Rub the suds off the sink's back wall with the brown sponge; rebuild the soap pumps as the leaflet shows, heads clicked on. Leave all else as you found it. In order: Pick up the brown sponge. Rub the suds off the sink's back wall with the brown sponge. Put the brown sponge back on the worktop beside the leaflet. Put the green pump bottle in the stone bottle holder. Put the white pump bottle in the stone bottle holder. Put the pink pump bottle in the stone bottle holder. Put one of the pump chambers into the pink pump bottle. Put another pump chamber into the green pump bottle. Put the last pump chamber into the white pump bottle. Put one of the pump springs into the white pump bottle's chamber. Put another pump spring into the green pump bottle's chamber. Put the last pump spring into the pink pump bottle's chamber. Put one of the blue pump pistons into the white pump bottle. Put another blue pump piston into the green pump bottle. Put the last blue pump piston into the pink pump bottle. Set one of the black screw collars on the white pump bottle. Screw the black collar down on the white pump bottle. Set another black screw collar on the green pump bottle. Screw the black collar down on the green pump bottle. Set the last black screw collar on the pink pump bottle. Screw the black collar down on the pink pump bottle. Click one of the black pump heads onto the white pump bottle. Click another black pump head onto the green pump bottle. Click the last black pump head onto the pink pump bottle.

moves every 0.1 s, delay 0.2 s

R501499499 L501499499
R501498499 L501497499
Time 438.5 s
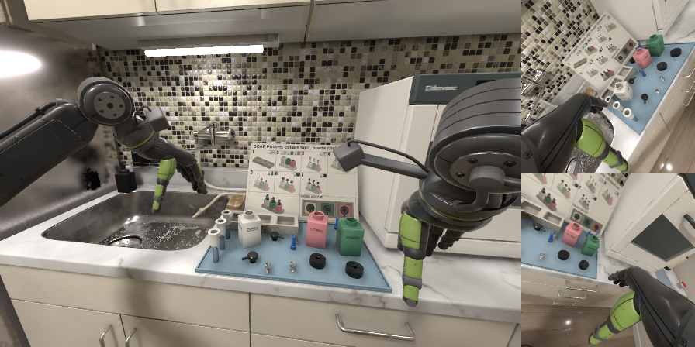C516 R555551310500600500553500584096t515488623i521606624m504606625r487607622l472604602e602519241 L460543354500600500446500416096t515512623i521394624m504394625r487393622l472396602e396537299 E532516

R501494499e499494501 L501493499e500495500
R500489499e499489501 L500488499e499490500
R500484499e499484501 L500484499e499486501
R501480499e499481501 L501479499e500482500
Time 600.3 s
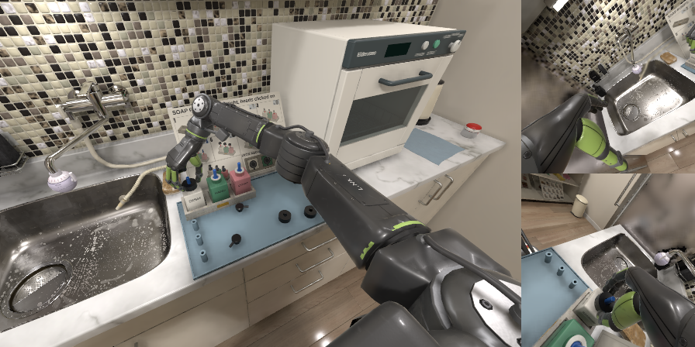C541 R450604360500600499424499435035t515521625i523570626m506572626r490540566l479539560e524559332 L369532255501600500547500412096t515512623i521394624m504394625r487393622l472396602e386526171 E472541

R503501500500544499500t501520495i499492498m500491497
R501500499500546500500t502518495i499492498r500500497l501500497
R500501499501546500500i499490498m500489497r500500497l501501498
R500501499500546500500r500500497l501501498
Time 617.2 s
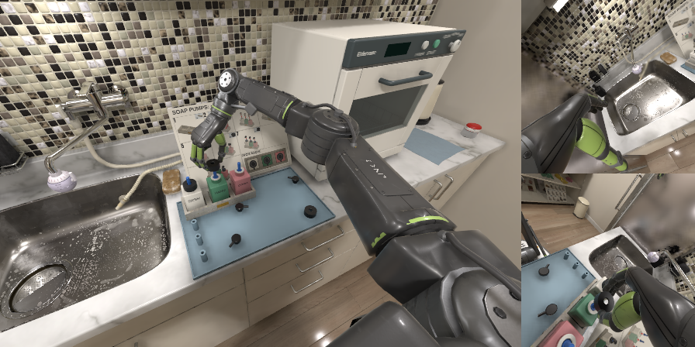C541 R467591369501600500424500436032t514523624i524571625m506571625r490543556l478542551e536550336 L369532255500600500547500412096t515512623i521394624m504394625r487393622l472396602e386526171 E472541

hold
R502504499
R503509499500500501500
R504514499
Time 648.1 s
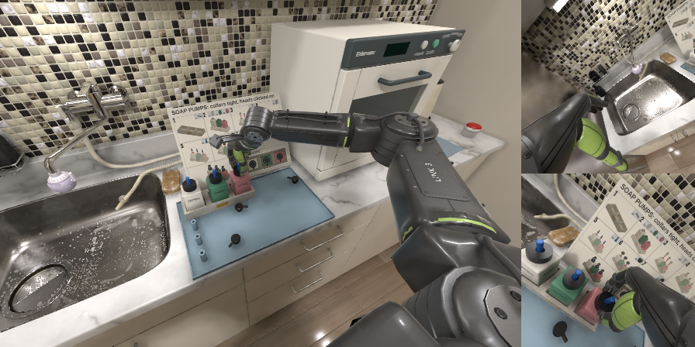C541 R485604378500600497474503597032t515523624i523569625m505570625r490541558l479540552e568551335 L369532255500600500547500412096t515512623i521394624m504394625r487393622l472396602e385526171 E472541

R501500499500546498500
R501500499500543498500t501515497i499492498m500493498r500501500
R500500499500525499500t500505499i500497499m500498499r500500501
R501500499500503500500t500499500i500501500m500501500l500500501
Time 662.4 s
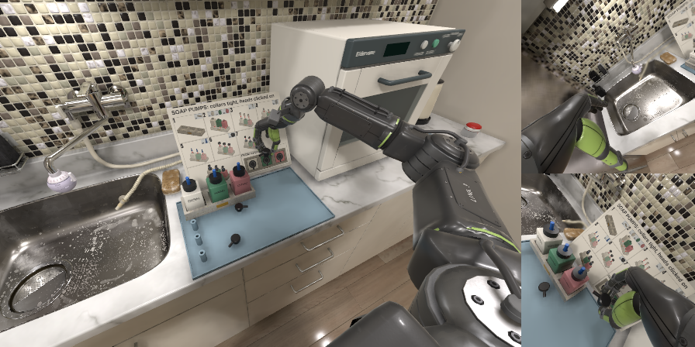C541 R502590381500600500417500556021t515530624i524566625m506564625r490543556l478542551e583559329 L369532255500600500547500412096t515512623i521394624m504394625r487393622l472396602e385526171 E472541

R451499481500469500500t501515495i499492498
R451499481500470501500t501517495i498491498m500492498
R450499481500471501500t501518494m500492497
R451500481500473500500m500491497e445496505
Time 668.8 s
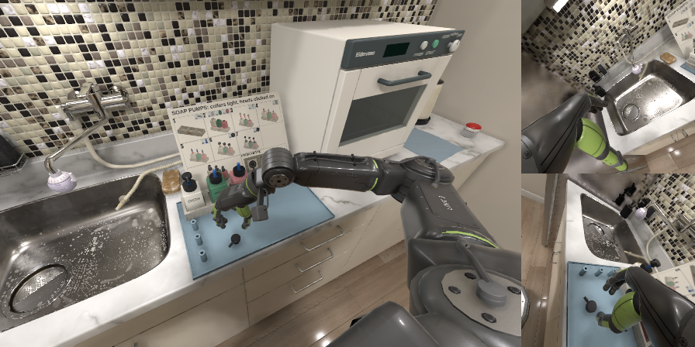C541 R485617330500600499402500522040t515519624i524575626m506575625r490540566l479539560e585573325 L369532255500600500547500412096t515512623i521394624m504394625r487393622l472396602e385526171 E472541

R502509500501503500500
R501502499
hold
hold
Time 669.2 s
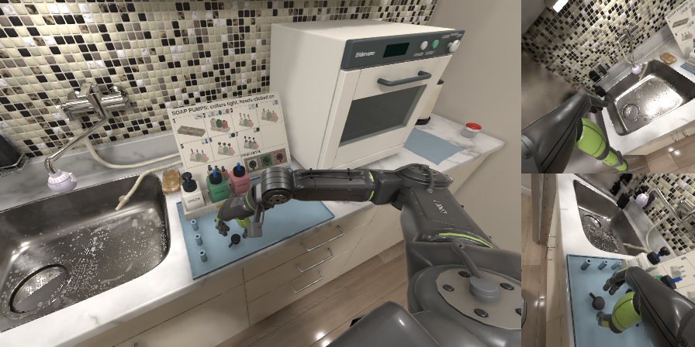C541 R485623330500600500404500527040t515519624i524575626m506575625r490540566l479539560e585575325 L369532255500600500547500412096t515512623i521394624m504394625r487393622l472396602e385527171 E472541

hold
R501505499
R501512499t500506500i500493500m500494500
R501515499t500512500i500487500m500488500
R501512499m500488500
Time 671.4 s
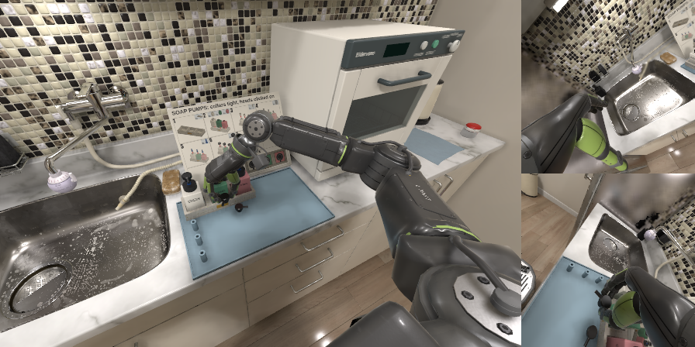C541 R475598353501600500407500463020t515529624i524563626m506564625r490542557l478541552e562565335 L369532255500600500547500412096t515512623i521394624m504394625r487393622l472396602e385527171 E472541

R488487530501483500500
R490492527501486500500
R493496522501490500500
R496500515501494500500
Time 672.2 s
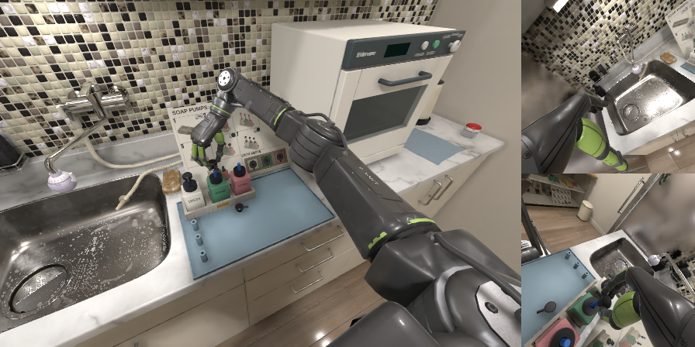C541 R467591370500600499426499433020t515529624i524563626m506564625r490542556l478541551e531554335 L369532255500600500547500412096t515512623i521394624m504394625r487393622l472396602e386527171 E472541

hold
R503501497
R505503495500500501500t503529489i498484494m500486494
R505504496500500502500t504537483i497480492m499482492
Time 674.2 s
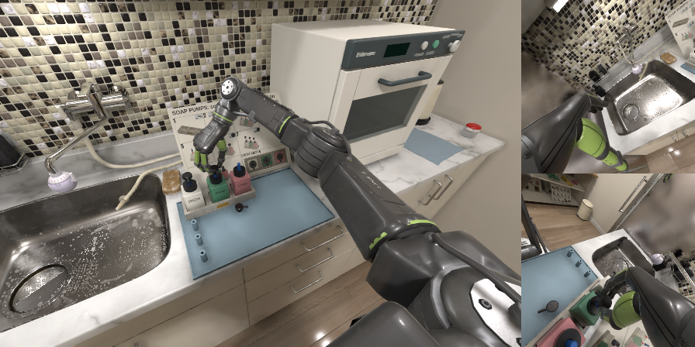C541 R468596369498600500426498433019t514529624i525562625m506564625r490543556l478541551e535559336 L369532255500600500547500412096t515512623i521394624m504394625r487393622l472396602e386527171 E472541

hold
hold
R502499499
hold
hold
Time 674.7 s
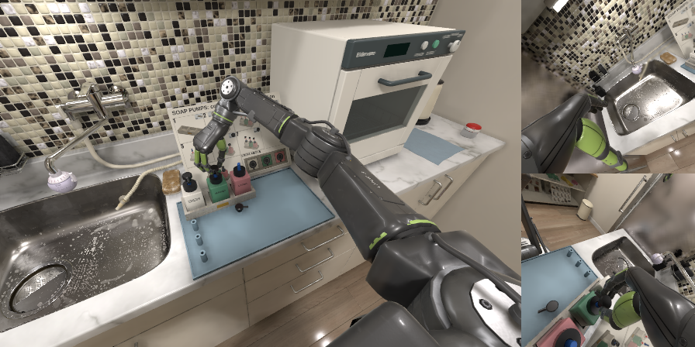C541 R468596369498600499426498433019t514529624i524562626m506564625r490543556l478541551e535559335 L369532255500600500547500412096t515512623i521394624m504394625r487393622l472396602e386527171 E472541

R501499500
hold
hold
hold
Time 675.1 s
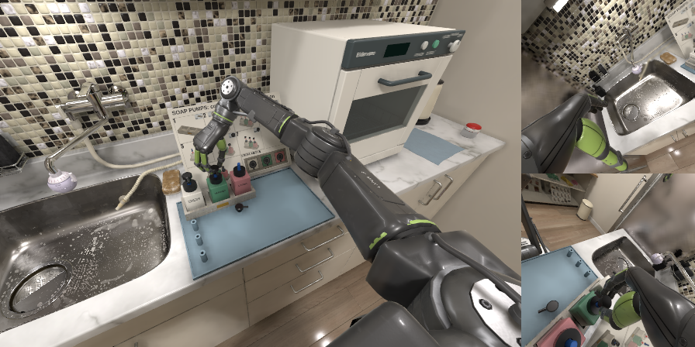C541 R467596369498600499426498433019t514529624i524562626m506564625r490543556l478541551e534559335 L369532255500600500547500412096t515512623i521394624m504394625r487393622l472396602e386527171 E472541

Rt502516495i498492497m500492497
Rt500502500i500499500m500499500
Rt500498500i500502500m500502500
Rt500497500i500504500m500504500
Rt501492500i500511500m500509500r500499502l500499501
Rt501492500i499511500m500509500r500498503
Rt501496500i499506500m500504500r500497504l501498505
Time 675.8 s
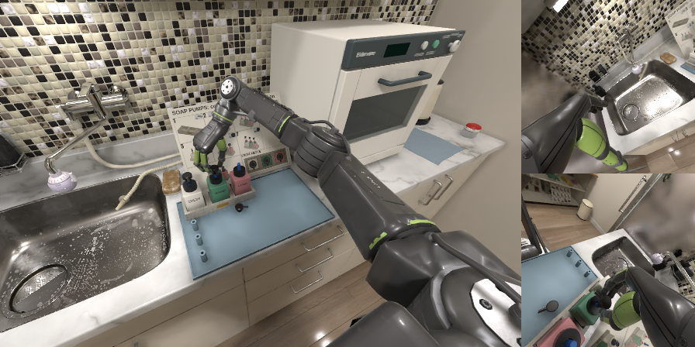C541 R467596369498600500426498433029t514524624i525568626m506569625r490543557l478541552e534559335 L369532255500600500547500412096t515512623i521394624m504394625r487393622l472396602e386527171 E472541

Rr500499506l500500504
R502496499l500499503
R503491498r500500504l500500502
R511487494501500501500t501503500i500497499m500499499r500500503l501499503
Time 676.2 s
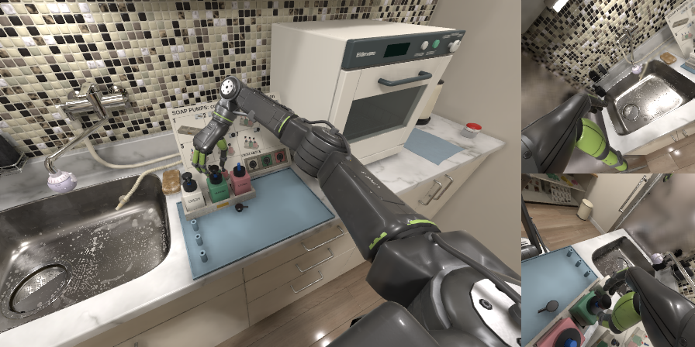C541 R468595369498600499426498433039t515520624i524574626m506573625r490541563l478540556e535558335 L369532255500600500547500412096t515512623i521394624m504394625r487393622l472396602e386527171 E472541

R525488487502498502500t501508499i500495499m500496499r500500501l501500501
R535496481504497503500t500502500i500498500m500499500r500500501l501500502
R538510479506496505500t500498501i500501501
R533525481507495506500
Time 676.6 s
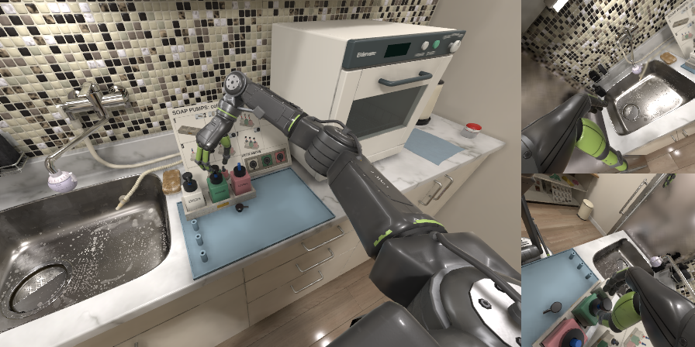C541 R476592364496600504428499431030t515525624i524570625m506571625r490541565l479539558e550561336 L369532255501600500547500412096t515512623i521394624m504394625r487393622l472396602e386527171 E472541

R519540489506495505500i500501500e533522491
R507549495505496504500e518521492
R502550498504497503500
R502543499503497503500
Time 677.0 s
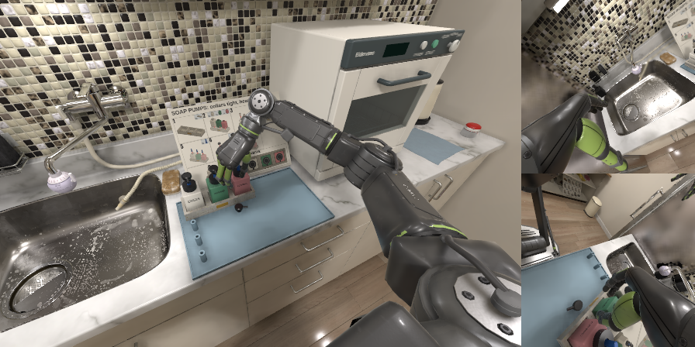C541 R484605360488599512432501427036t515521625i524572626m506572625r490540566l479539559e565571333 L369532255500600500547500412096t515512623i521394624m504394625r487393622l472396602e385527171 E472541

R503530499503498502500
R502517499502499501500
R501507499
hold
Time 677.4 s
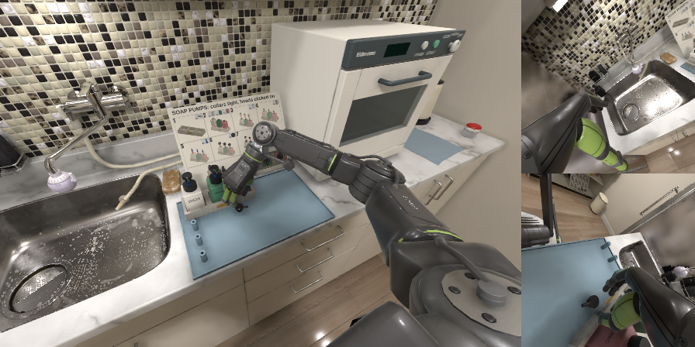C541 R485621359484597516434502425036t515521625i524572626m506572625r490540566l479539559e567578330 L369532255500600500547500412096t515512623i521394624m504394625r487393622l472396602e386527171 E472541

hold
hold
hold
R501505499
R501511499t500507500i500493500m500495500
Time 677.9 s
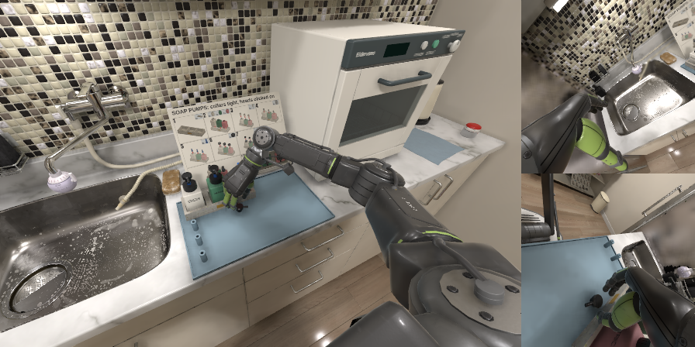C541 R485623359484597516435502424036t515521625i524572626m506572625r490540566l479539559e567578330 L369532255500600500547500412096t515512623i521394624m504394625r487393622l472396602e386527171 E472541

R501514499i500489500m500490500
R501513500t500506500i500494500m500493501
R501508500t500506500i500495500m500495500
Rt500506498i499496499m500500499
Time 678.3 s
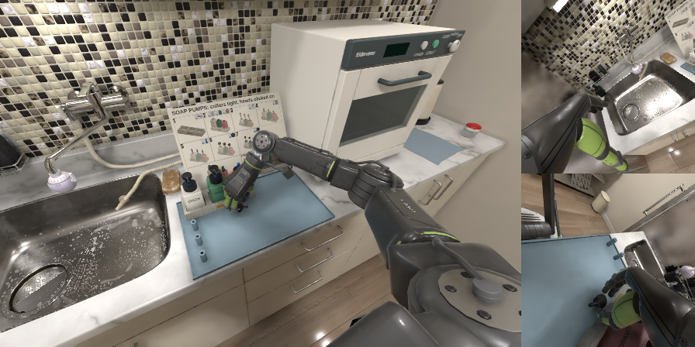C541 R485628359484597516435502424023t515526625i524565626m506564626r490540566l479539559e567580330 L369532255500600500547500412096t515512623i521394624m504394625r487393622l472396602e385527171 E472541

Rt501513496i499492497m500496497r500500498l500500498
Rt503520493i498489496m500492496r500500497
R501499499t503520494l500500497
R501498499i498489497r500500497
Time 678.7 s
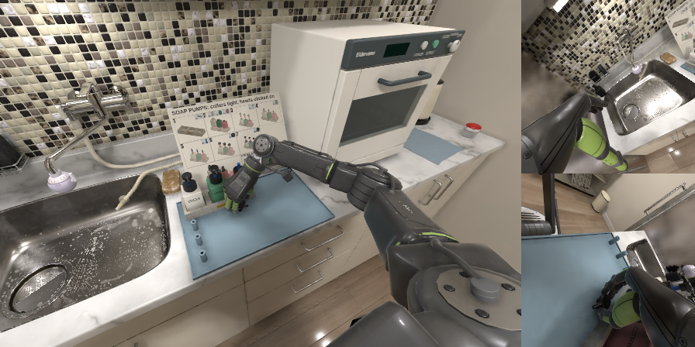C541 R485629359484597516435502424021t514528624i524564625m506564624r490540565l479539558e566581330 L369532255500600500547500412096t515512623i521394624m504394625r487393622l472396602e385527171 E472541

R501493499500503501500m499492497r500500497l501501498
R501485499500508501500r500500497l501501498
R501473499500515500500i498488496r500500497l500501498
R501462500500521500500e518482501
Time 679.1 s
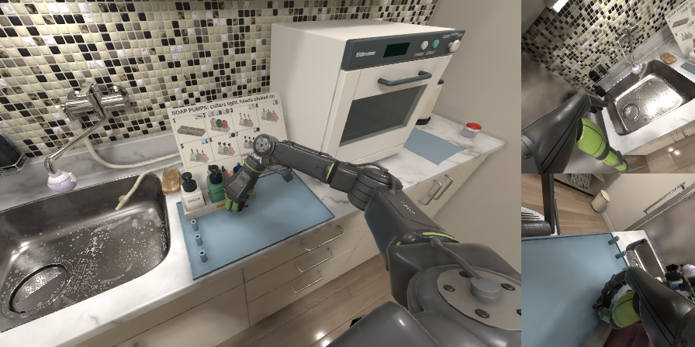C541 R485627359484597517432501427020t514529624i524564626m506564624r490540561l479540556e568580329 L369532255500600500547500412096t515512623i521394624m504394625r487393622l472396602e386527171 E472541

R500454500500525500500t504520494r500501497l500500498
R500452500500527500500
R500454503500529500500l500501498
R499458509500531500500r499501498
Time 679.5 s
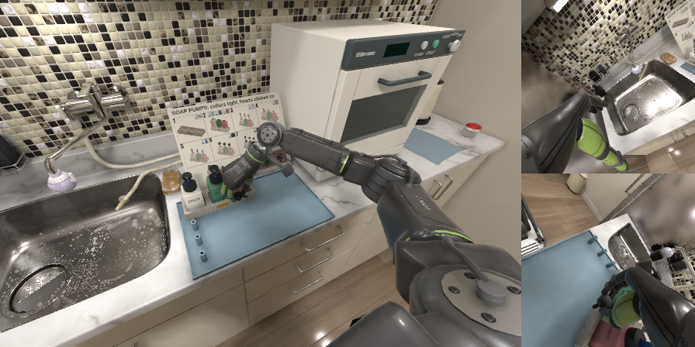C541 R485610360491597521412502453020t515529624i524564625m506563624r490541558l479540553e575572330 L369532255500600500547500412096t515512623i521394624m504394625r487393622l472396602e385527171 E472541

R499468517500532500500
R500477523500532501500
R500485527500529501500
R500490528500524500500
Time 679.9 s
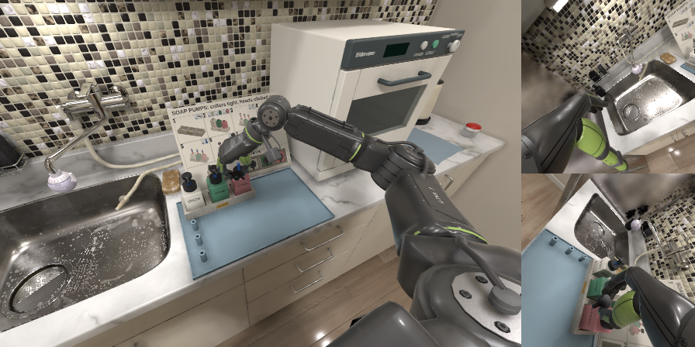C541 R485594365502597523400502499020t515528624i524564625m506563624r490542556l478541552e575565331 L369532255500600500547500412096t515512623i521394624m504394625r487393622l472396602e385527171 E472541

R501495523500516500500
R501498516500509500500
R502500508
hold
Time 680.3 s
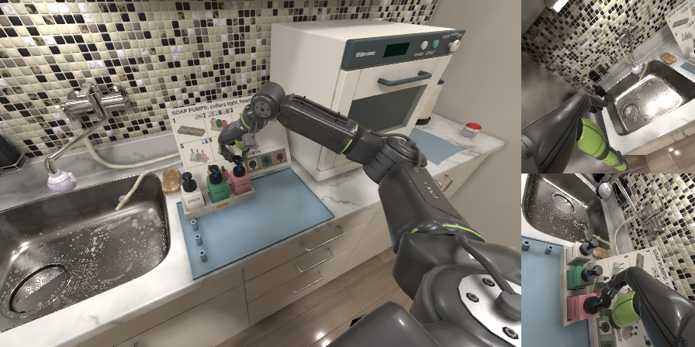C541 R485591377509597520405502531020t515528624i524564625m506563624r490542556l478542552e571563333 L369532255500600500547500412096t515512623i521394624m504394625r487393622l472396602e386527171 E472541

R501499500501500500500
hold
hold
hold
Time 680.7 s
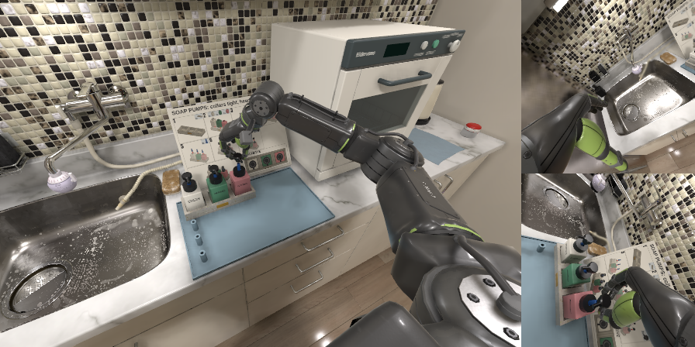C541 R485591378509597521405502532020t515528624i524564625m506563624r490542556l478542552e571563333 L369532255500600500547500412096t515512623i521394624m504394625r487393622l472396602e385527171 E472541

R502501500497500502500t504530489i498483494m500489496r500501500
R503503501494500504500t505537484i497479492m500485494
R503505501495500504500t505537483
R502506500t505536484
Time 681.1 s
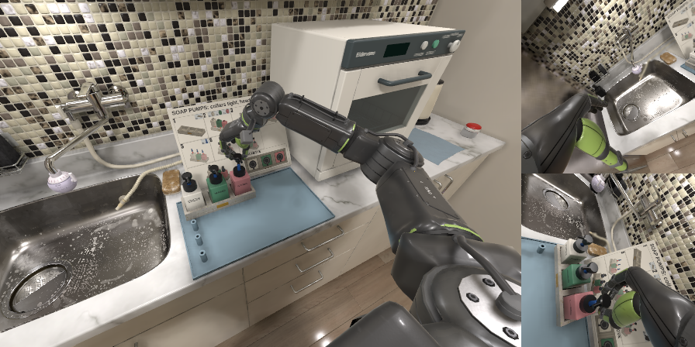C541 R485592378507598517405501532019t515529624i524564625m506563625r490542556l478542552e571564333 L369532255500600500547500412096t515512623i521394624m504394625r487393622l472396602e386527171 E472541

R502506499t505534486l500500499
R501507499t504531487i497481493m499486494
R501509499t504528489i497483494m499488495
R501511500t504526491i498484495m499489496
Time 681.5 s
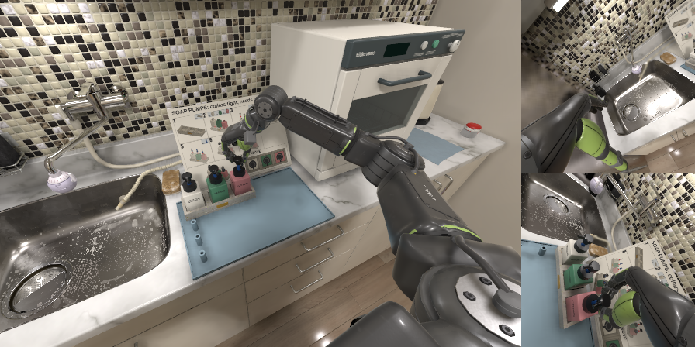C541 R485595378504599515405499532019t515529624i524564625m507563625r490543556l478542551e572566333 L369532255500600500547500412096t515512623i521394624m504394625r487393622l472396602e385527171 E472541

R502513500499500499500t504524492i498485495m499490496
R502514500t504523492m499491496
R502511500t504522493i497486496
R502505500m500491497
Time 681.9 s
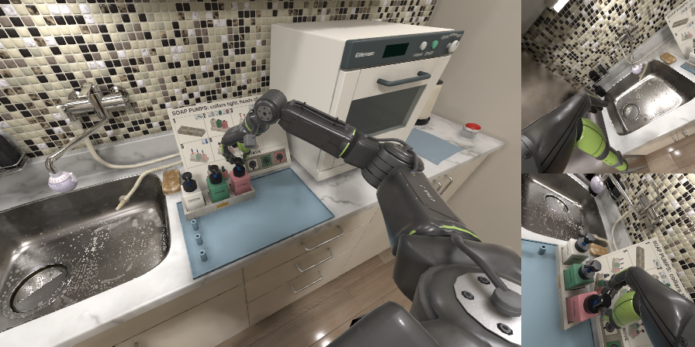C541 R485597379504599515405499532019t514529624i525564625m506563624r490543556l478541551e572567333 L369532255500600500547500412096t515512623i521394624m504394625r487393622l472396602e385527172 E472541

R502503500t505528489i497483494m500489496
R502501500t506530489e502496500
R502501499t505529489
R502501499t505529489
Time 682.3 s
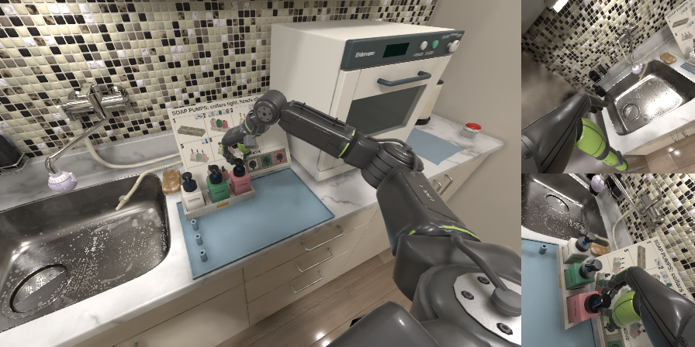C541 R485596378505599515405500531019t515529624i524564626m506563625r490543556l478541551e572566333 L369532255500600500547500412096t515512623i521394624m504394625r487393622l472396602e385527171 E472541

hold
Rt505528490i497484494
Rt504521493i498488496m500492497
Rt501507498i499496499m500497499
Rt500499500i500501500m500501500
Rt500497500i500503500m500503500
Rt500496500i500505500m500505500
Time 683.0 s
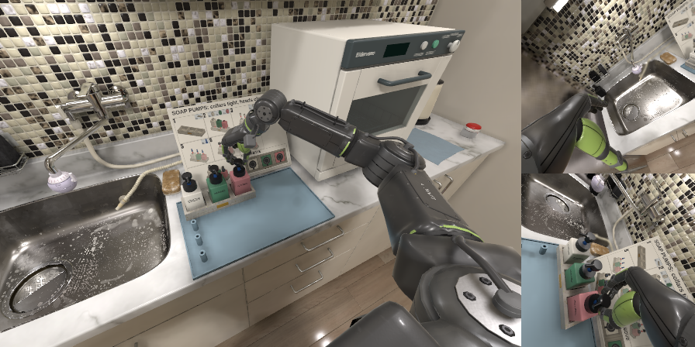C541 R485596378505599515405500531021t515528624i524564626m506563625r490543556l478541551e572565332 L369532255500600500547500412096t515512623i521394624m504394625r487393622l472396602e385527171 E472541

Rt500492500i499510500m500510500r500499502l500499504
Rt500494500i499507500m500508500r500498506l500499503
Rt500497500m500504500r500498506l501498505
Rr500500502l501500503
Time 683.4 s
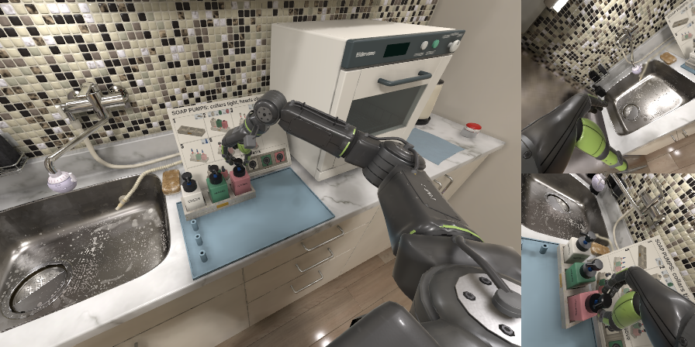C541 R485597378505599515405501531038t514520624i524573626m506573625r490541559l478541553e572566332 L369532255500600500547500412096t515512623i521394624m504394625r487393622l472396602e385527171 E472541

Ri500499500r500500502l500500503
R501498500r500500502l500500503
R501491500l500500502
R503483498t501494500i500506500m500506501r500500502
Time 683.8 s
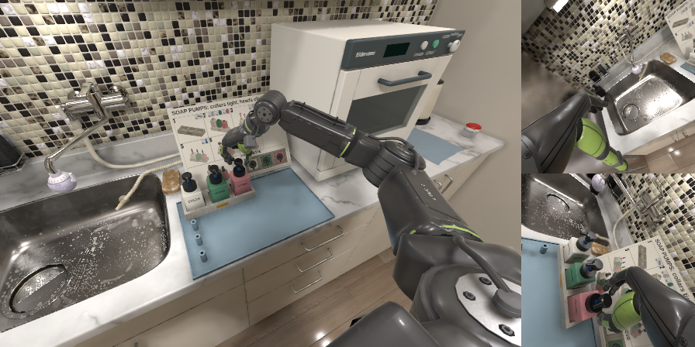C541 R485597378505599515405501532038t514520624i524573626m506573625r490541562l478540557e572566332 L369532255500600500547500412096t515512623i521394624m504394625r487393622l472396602e385527171 E472541

R512477490499503501500t501489500i500511500m500511501r500500502l501500501
R523472483498507502500m500510500
R531471477496511502500
R535473474495514502500l500499501
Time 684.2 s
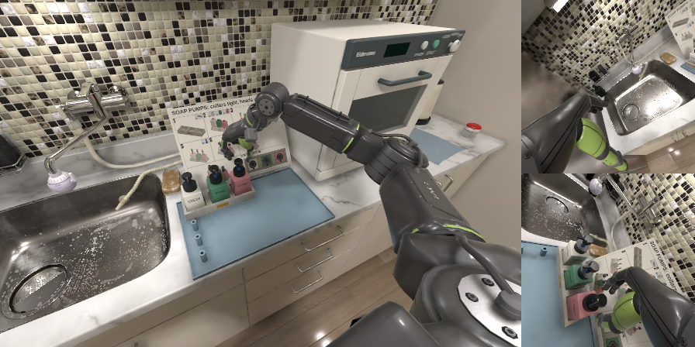C541 R490588374505599513407500536056t515511624i524582626m506582626r490541565l479540559e577562331 L369532255500600500547500412096t515512623i521394624m504394625r487393622l472396602e386527171 E472541

R537475474495515503500
R537478474494515503500
R537483473494515503500
R536489473495513502500
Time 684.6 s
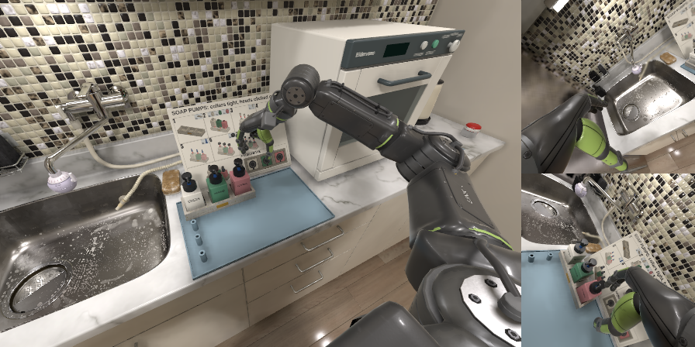C541 R505577363502600505417499556060t515509624i524584626m507584625r490541566l479539560e591558324 L369532255500600500547500412096t515512623i521394624m504394625r487393622l472396602e385527171 E472541

R528495479497508501500
R518499486498504501500
R509500493
R503500498499501500500
